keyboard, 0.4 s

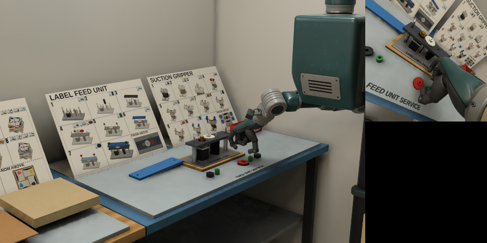R 208 542 1606, -1 100 1, -72 -1 70, 30, tips 16 16 107, 16 78 107, 6 44 74, -10 40 65, -22 40 59. Base. Camera 597, 0 26 97, 100 0 0

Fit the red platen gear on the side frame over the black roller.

> d2 f12
